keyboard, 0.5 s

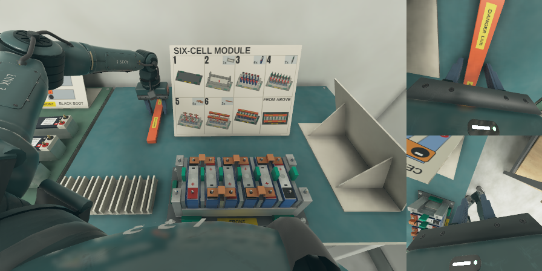R 404 306 92, 0 100 0, 59 0 -81, 29. L -185 473 574, 1 100 0, -100 1 -2, 49. Base. Head 24 47. Camera 489, 0 73 68, 100 0 0

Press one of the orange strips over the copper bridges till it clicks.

L> x49
